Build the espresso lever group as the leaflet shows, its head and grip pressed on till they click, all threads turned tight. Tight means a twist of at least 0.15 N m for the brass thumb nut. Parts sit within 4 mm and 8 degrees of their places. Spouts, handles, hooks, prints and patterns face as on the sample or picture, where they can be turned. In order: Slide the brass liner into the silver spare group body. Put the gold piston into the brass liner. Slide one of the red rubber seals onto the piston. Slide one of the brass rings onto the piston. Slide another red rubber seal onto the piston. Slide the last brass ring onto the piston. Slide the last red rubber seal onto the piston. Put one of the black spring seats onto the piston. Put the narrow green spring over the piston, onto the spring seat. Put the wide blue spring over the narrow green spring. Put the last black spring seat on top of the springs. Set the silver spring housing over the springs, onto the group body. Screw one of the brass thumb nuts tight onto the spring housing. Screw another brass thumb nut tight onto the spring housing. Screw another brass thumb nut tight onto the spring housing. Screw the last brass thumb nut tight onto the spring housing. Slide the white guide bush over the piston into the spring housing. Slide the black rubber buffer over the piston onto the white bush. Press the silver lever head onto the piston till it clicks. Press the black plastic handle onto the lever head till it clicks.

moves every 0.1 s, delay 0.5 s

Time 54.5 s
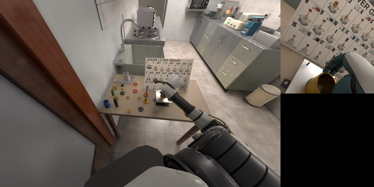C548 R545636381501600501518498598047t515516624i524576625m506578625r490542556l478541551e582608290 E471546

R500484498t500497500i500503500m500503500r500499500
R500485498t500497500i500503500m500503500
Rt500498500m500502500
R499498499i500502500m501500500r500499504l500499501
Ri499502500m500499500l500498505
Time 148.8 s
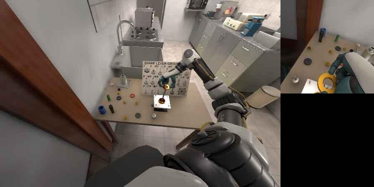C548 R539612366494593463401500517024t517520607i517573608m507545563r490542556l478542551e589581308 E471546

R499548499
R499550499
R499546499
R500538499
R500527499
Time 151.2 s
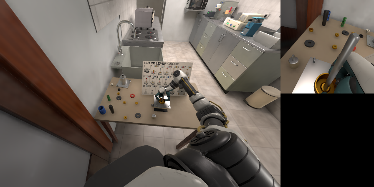C548 R539648366494593463401500517027t516518607i517575608m507545563r490542556l478542551e578599305 E471546

Rr500500501
Rm500500502r500500502l500500502
Rm500500503
R500496500r500500502l501499502
R500486505m500500502r500500502l501500501
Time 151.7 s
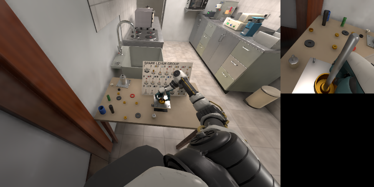C548 R539648366494593463401500517030t516516607i516578608m507543570r490541562l478540556e578599305 E471546

R501476510l501500501
R502475516l500500501
R503482518
R502490513
hold
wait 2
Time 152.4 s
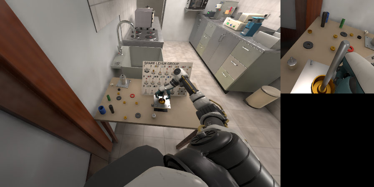C548 R539644369494593463401500516030t516516607i516579608m507543574r490541566l479539559e578598306 E471546

R499498498
hold
hold
R499498498
hold
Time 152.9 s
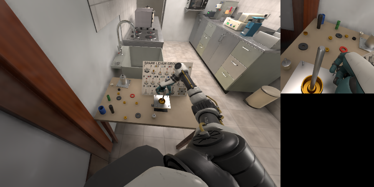C548 R541639374494593463401500516030t516516607i516579608m507543574r490541566l478539560e573596311 E471546

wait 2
Rt500500501i500500502
Rt502496508i499506510
Rt503487515i499516516
Rt498478515i499521513
Rt499478508i501516506
Ri501509500
Rt499493499i500504499
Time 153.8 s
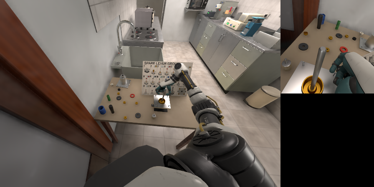C548 R540639374494593463401500517030t516516607i516579608m507543574r490541566l478539560e573597311 E471546

Ri500502499
hold
hold
R490489506500502500500t500512501i500488500
R480480513500504500500t500516501
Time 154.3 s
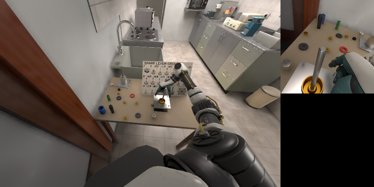C548 R540639374494593463401500517068t516490624i515604624m507543574r490541566l478539560e573597311 E471546

R469471521500505500500t500515501i500489500
R464468524500506499500t500512500i500490500
R458471526501508500500t500506500i500494500
R454480524501509500500t500506500
R452497520500511500500t500502500i500499500
R450511515500512500500t500506500i500494500m500500499r500500499l501500499
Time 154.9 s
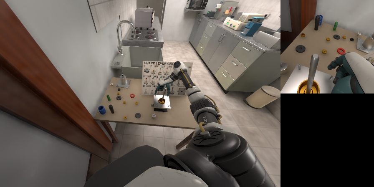C548 R537636376493593463402500519055t515498624i515592626m507543574r490541566l478539560e570597313 E471546

R453525510500512500500t500501500i500498500m500501500r500499500l501500500
R455532506501512500500t500505500i500494500m500500499r500500499l500500499
R457537504501512499500t500499500i500502500m500500501r500500501l500500501
R457537503501513500500
R457537503501512500500i500503500
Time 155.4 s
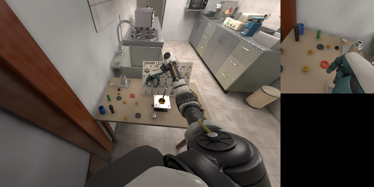C548 R516626389488593464405500533039t515510624i515584625m507543574r490541566l478539560e552596323 E471546

R460535503501512500500
R466529502501510500500
R475521501501507500500
R487510500
R495502500
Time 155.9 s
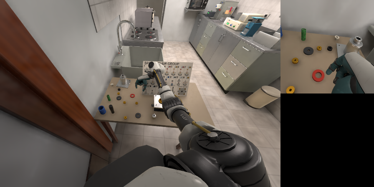C548 R493642393481593467414500552035t515512624i515581625m507543574r490540566l479539560e536604320 E471546

hold
R500498498500501500500
hold
hold
hold
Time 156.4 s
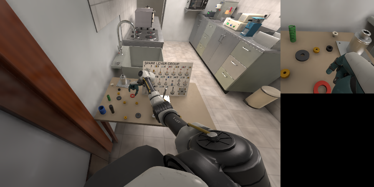C548 R479656395476593471423500563036t515511624i515582625m507543574r490540566l479539560e525608317 E471546

hold
R500498499
hold
R501498499
hold
R500498499
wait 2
R500506498
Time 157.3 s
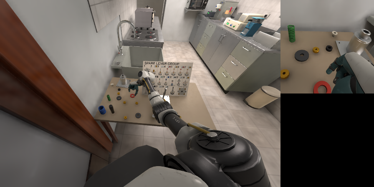C548 R479656395476593471423500564036t515511624i515582625m507543574r490540566l479539560e525608317 E471546

R500514498
R500516498
R499513499
R499510499
R500508498
hold
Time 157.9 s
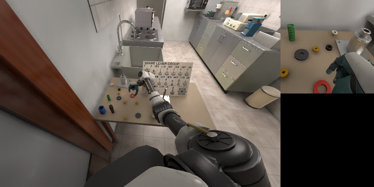C548 R479658395476593471423500564036t515511624i515582625m507543574r490540566l479539560e525608317 E471546

R500500498t500501500
hold
hold
R500499498t499510500i500490500
Rt499505500i500496500m500500499r500500499l500500499
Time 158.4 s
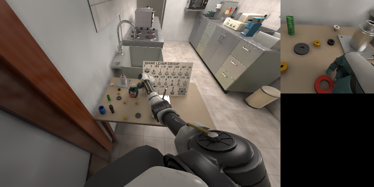C548 R479664395476593471423500564036t515511624i515582625m507543574r490540566l479539560e524607318 E471546

Rt499505500i500496500m500500497r500500497l500500497
R499499498t499505499i500496499
Rm500500497r500500497l501500497
Rm500500497r500500497l501501498
Rt500504500i500498500r500501498
Rr500501498l500501499
Rt500504500i500498500m500500499
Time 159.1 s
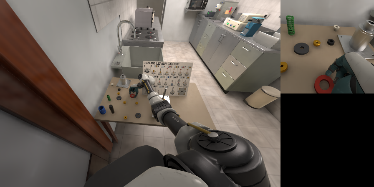C548 R479664395476593471423500564029t516516624i515576626m507543572r490540565l478539558e523607318 E471546

R500497499t500504500i501497500
R500490499
R500483499t500504500i500497500
R500479498i500497500
R500481498t500503500
R500487498
Rm500500501r500500501
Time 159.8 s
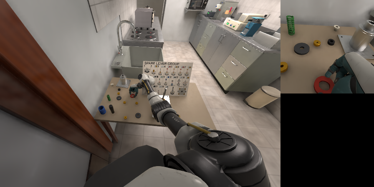C548 R479664395476593471423500564021t516522624i515571625m507543569r490541561l479540555e523607318 E471546

Rl500499501
Rm500500502r500500502
Rl500499502
R504493496500498500500t500501500i500499500m500500502
R513484491500497500500r500499501
